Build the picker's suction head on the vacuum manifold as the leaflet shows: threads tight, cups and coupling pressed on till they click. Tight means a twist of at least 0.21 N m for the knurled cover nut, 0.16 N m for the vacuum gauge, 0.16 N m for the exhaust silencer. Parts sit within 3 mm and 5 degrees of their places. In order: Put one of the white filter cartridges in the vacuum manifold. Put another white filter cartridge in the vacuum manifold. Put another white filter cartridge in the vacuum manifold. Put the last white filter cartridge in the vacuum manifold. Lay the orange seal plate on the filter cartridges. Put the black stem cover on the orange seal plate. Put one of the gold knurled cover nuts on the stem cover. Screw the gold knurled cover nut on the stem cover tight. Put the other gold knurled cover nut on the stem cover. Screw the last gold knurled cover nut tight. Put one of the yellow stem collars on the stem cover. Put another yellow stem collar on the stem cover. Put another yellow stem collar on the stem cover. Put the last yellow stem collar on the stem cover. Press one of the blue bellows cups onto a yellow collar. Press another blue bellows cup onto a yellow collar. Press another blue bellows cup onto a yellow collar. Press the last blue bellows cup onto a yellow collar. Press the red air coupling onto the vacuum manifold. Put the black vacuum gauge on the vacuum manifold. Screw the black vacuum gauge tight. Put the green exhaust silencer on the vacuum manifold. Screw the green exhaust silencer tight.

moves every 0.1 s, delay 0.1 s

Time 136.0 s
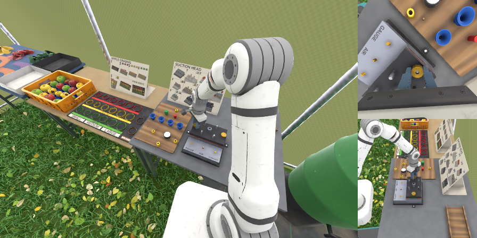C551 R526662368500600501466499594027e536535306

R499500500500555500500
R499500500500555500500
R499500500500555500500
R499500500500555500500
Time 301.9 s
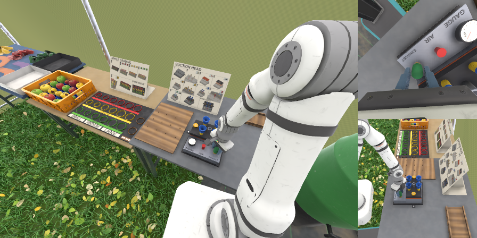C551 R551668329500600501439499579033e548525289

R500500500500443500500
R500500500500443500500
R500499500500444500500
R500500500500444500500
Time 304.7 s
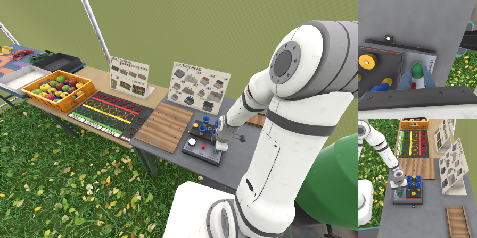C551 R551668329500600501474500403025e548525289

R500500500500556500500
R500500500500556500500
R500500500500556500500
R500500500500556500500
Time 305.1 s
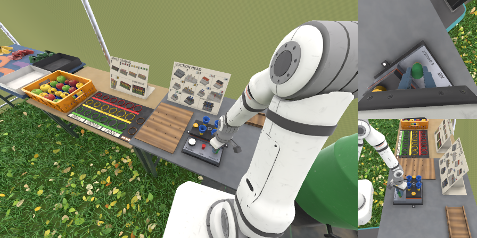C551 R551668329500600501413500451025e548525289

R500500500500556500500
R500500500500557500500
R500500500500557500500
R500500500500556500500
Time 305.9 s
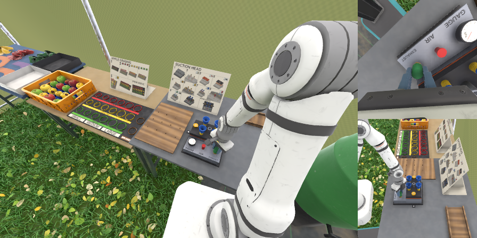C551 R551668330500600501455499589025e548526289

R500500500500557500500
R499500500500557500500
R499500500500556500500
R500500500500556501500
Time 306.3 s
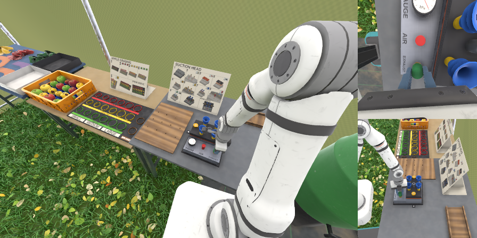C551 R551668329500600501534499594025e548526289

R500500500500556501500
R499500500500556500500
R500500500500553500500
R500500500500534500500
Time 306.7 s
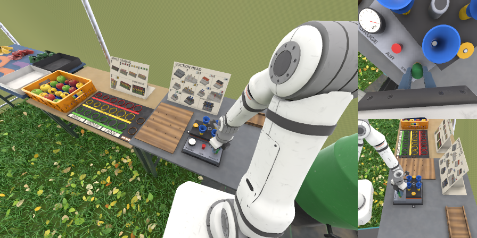C551 R551668329500600501591499542025e548526289

R500500500500514500500
hold
hold
R500500500500499500515
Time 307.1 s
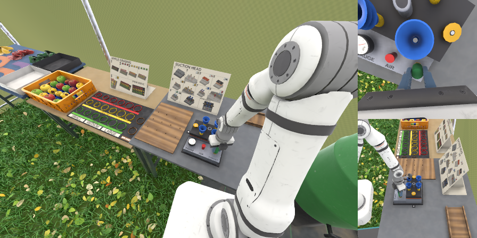C551 R551668329500600501599500512025e548526290

R500500500500499500508
hold
hold
R500500500500497500500
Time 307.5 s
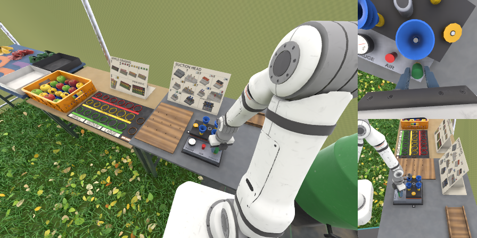C551 R551668329500600501599500513033e548526290

R500500500500478500500
R500499500500457500500
R500499500500446500500
R500500500500444500500
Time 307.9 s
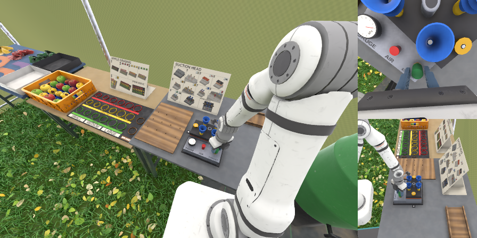C551 R551668329500600501586499550033e548526289

R500500500500444500500
R500500500500444500500
R500500500500444500500
R500500500500444500500
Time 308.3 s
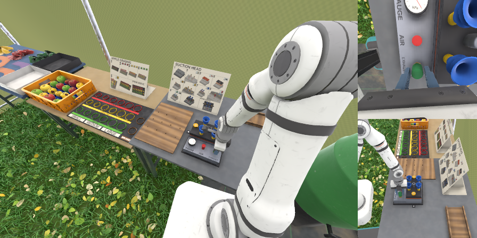C551 R551668330500600501524499597033e548526289

R500500500500444500500
R500500500500444500500
R500500500499443500500
R500500500499443500500
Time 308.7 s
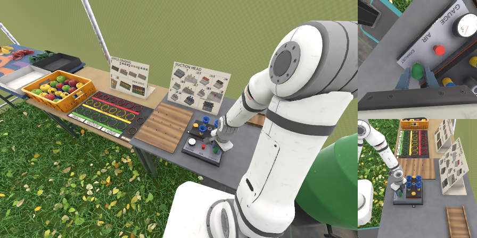C551 R551668330500600501447499584033e548526289

R500499500500444500500
R500499500500444500500
R500500500500444500500
R500500500500444500500
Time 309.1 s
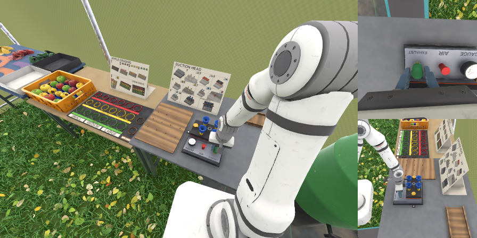C551 R551668330500600501402500520033e548526290

R500500500500444500500
R500500499500444500500
R500500500500444500500
R500500500500444500500
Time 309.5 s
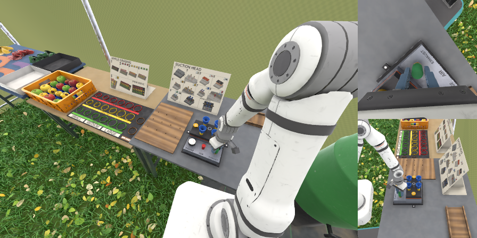C551 R551668329500600501418500443033e548526290

R500499500500443500500
R500500500500443500500
R500500500500444500500
R500500500500444500500
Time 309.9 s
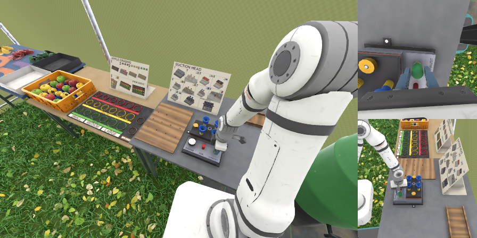C551 R551668330500600501485501401033e548526290

R500499500500444500500
R500500500501447500500
R500500500501466500500
R500500500500487500500
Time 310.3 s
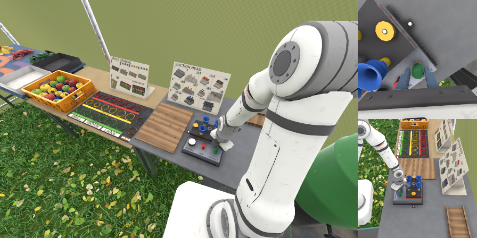C551 R551668330500600501557501418033e548526290

hold
R500500500500500500467
hold
hold
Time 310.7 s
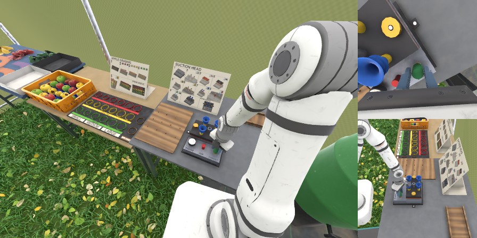C551 R551668329500600501561501421027e548526290

hold
R500500500500504500500
R500500500500523500500
R500500500500543500500
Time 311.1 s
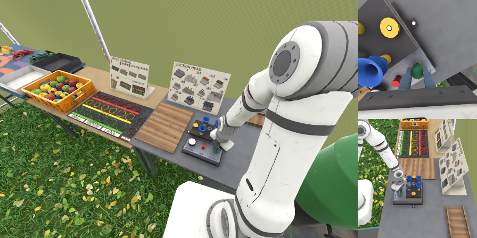C551 R551668329500600501557501418025e548526290

R500500500500554500500
R500500500500556500500
R500500500500556500500
R500500500500556500500
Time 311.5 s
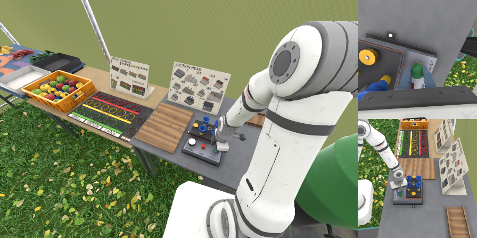C551 R551668329500600501484501401025e548526290

R500500500500556500500
R500500500500556500500
R500500500500556500500
R500500500500556500500
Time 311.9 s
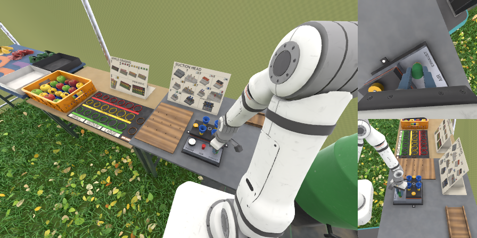C551 R551668329500600501418501443025e548526290

R500500500500556500500
R500500500500557500500
R500500500500557500500
R500500500500556500500
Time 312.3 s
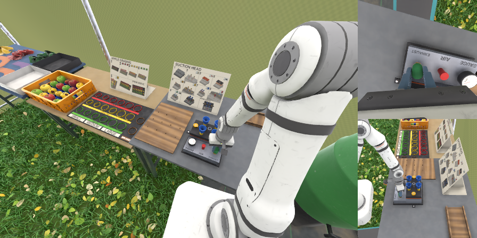C551 R551668329500600501402500520025e548526290

R500500500500556500500
R500500500500556500500
R500500500500556500500
R500500500500556500500
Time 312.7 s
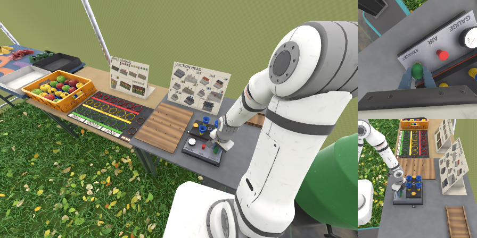C551 R551668329500600501446499584025e548526290

R500500500500556500500
R500500500500557500500
R500500500500557500500
R500500500500556500500
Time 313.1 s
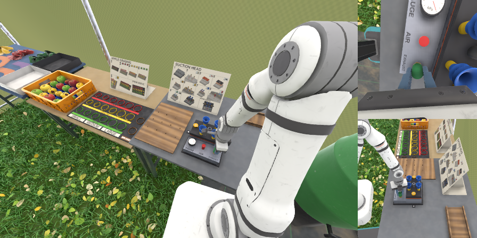C551 R551668329500600501523499597025e548526290

R500500500500556500500
R500500500500556500500
R500500500500556500500
R500500500500553500500
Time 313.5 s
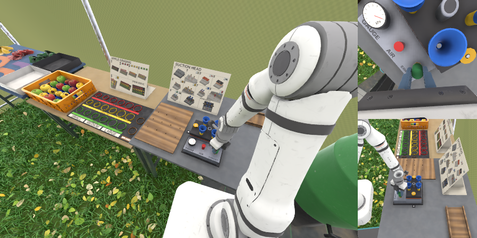C551 R551668329500600501586500551025e548526290

R500500500500534500500
R500500500500513500500
hold
hold
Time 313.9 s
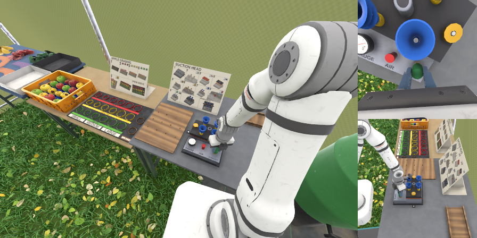C551 R551668329500600501599500513025e548526290

R500500500500500500515
R500500500500500500508
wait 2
R500500500500497500500
R500499500500478500500
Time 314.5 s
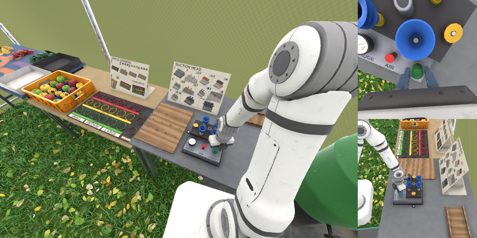C551 R551669329500600501599500513033e548526290

R500499500500457500500
R500500500500446500500
R500500500500444500500
R500500500500444500500
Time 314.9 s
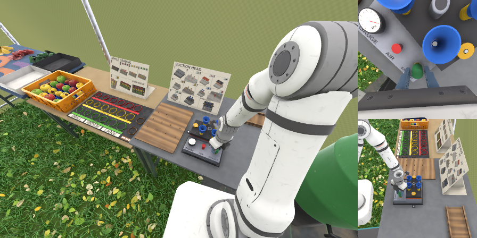C551 R551668330500600501581499559033e548526290

R500500500500444500500
R500500500500444500500
R500500500500444500500
R500499500500444500500
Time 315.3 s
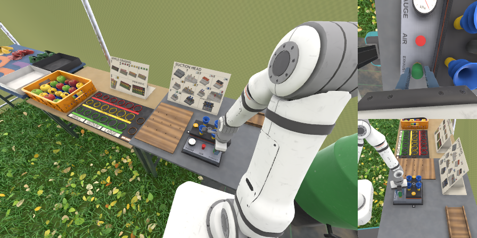C551 R551668330500600501513499599033e548526290

R500500500500443500500
R500500500500443500500
R500500500500444500500
R500499500500444500500
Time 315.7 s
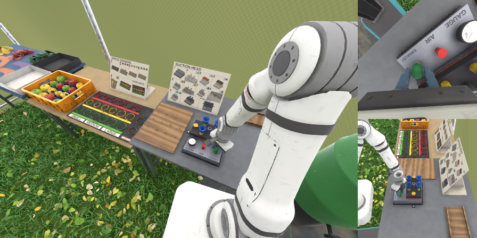C551 R551668330500600501437499578033e548526290

R500500499500444500500
R500500500500444500500
R500500500500444500500
R500500500500444500500
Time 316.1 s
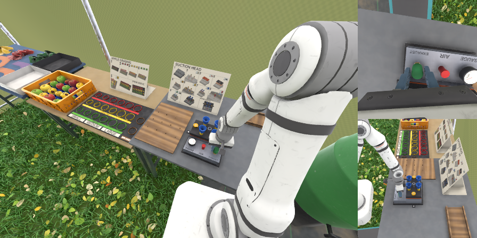C551 R551668329500600501400500509033e548526290

R500500500500444500500
R500500500500443499500
R500500500500443499500
R500500500500444500500
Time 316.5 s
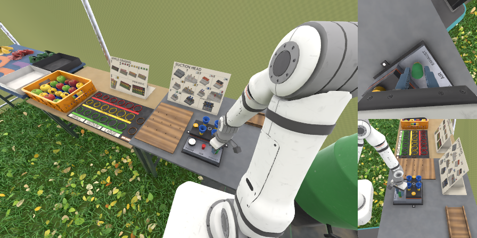C551 R551668330500600501424501435033e548526290

R500499500500444500500
R500499500500444500500
R500500499500444500500
R500500500500444500500
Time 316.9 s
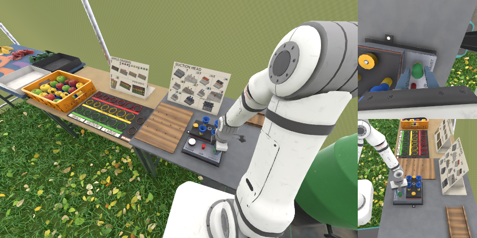C551 R551668330500600501495501400033e548526290

R500500500500447500500
R500500500500466500500
R500500500500487500500
hold
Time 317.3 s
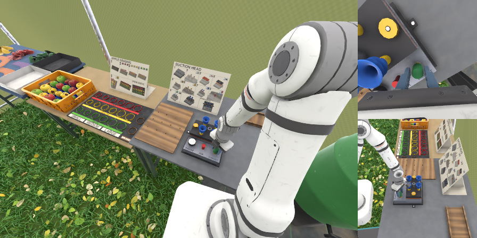C551 R551668329500600501559500420033e548526290

R500499500500500500493
hold
R500500500
R500500500500500500493
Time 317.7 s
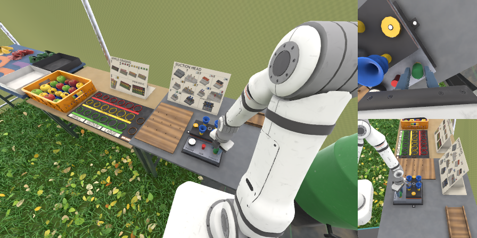C551 R551668330500600501561500421030e548526290

R500500500500500500493
hold
R500500500500504500493
R500500500500522500504
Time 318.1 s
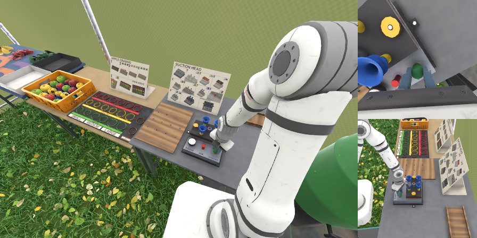C551 R551668329500600501561500421025e548526290

R500500500500542500500
R500500500500553500500
R500500500500555500500
R500500500500555500500
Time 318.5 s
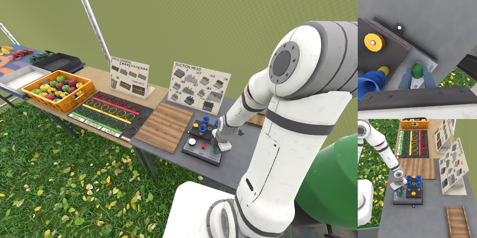C551 R551668329500600501516501401025e548526290

R500500500500554500500
R500500500500554500500
R500500500500555500500
R500500500500555500500
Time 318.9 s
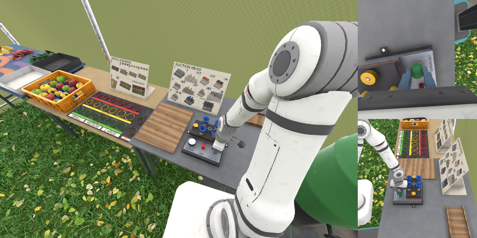C551 R551668329500600501442501419025e548526290

R500500500500555500500
R500500500500555500500
R500500500500555500500
R500500500500555500500
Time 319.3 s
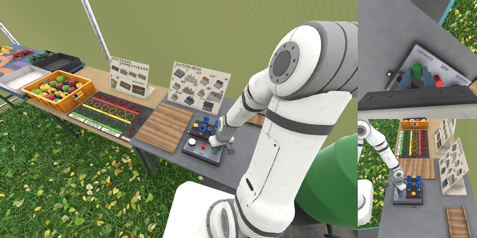C551 R551668329500600501401500484025e548526290

R500500500500555500500
R500500500500555500500
R500500500500555500500
R500500500500555500500
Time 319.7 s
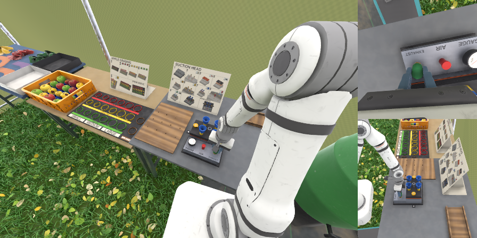C551 R551668329500600501419499559025e548526290

R500500500500555500500
R500500500500555500500
R500500500500554500500
R500500500500550500500
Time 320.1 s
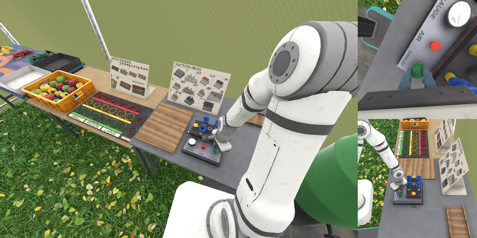C551 R551669329500600501484499599025e548526290

R500500500500544500500
R500500500500536500500
R500500500500530500500
R500500500500523500500
